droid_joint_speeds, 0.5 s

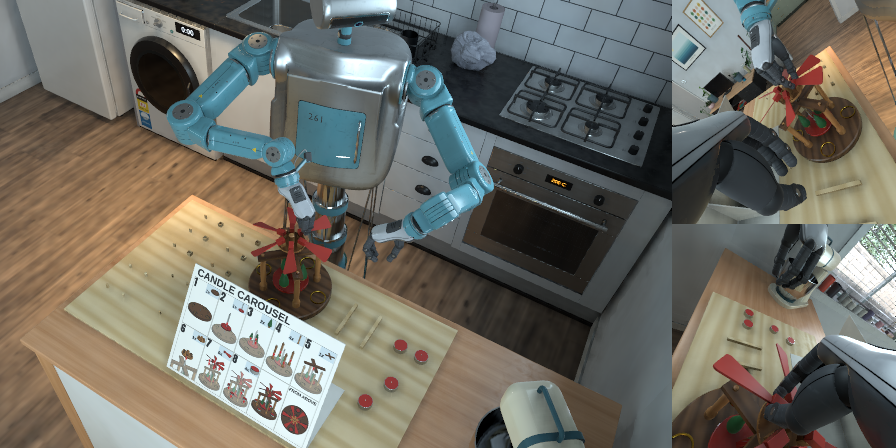R joints 73 27 -83 112 52 -65 45, 412 13 1144, -4 4 -100, 72 69 0, 2, tips 15 34 124, 16 58 126, 6 45 63. L joints 52 39 -31 85 87 -94 -54, 478 237 1180, 0 0 -100, -10 100 0, 21, tips 16 -29 125, 24 -64 125, 7 -65 126. Torso joints 508. Base. Camera 1481 278 2264, -70 -12 -70, -24 97 8

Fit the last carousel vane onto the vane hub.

[-0.04, 0.00, -0.02, -0.01, -0.04, 0.03, 0.00, 1.00, 0.000, 0.000, 0.000, 0.000, 0.000, 0.000, 0.000, 0.000, 0.000, 0.00, 0.00, 0.00, 0.00, 0.00, 0.00, 0.00, 0.79, 0.000, 0.000, 0.000, 0.000, 0.000, 0.000, 0.000, 0.000, 0.000, 0.000, 0.000, 0.000, 0.000]
